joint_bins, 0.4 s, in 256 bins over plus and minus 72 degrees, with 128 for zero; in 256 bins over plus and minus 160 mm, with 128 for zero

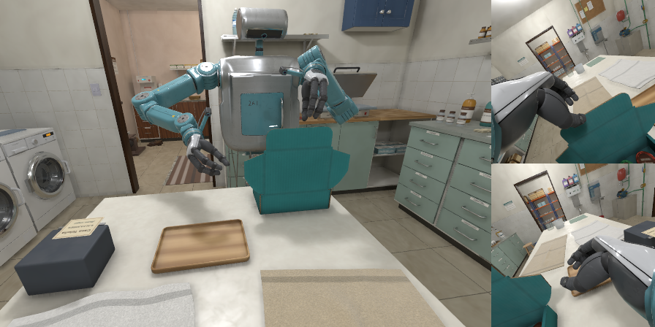R joints 53 59 -68 107 8 -29 138, 578 -208 164, 45 76 -47, 86 -51 0, 29, tips 15 24 124, 21 69 125, 4 69 125. L joints 62 12 -42 103 18 -87 52, 585 30 294, 33 -26 -91, -94 1 -34, 32, tips 15 -24 125, 21 -70 125, 4 -70 125. Torso joints 382. Base. Camera 1155 -210 384, -93 11 -35, 13 99 -2

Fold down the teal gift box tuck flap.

128 128 128 128 128 128 128 78 128 128 128 128 128 128 128 128 128 121 130 126 128 124 134 129 55 128 124 128 128 131 128 128 132 128 128 128 128 128
